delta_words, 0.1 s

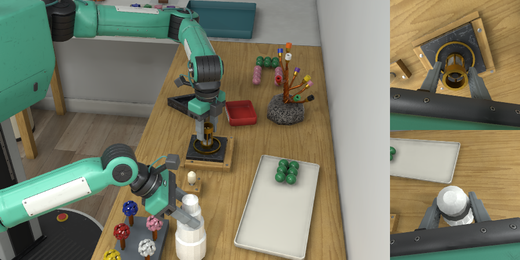R -15 787 780, 71 71 2, 4 0 -100, 48. L 23 839 1164, 0 100 0, 68 0 74, 46. Camera 924, -1 58 81, 100 1 0

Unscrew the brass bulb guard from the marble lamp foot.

R left 1 up 2 tipaway 0 close 10 L up 1 cw 1
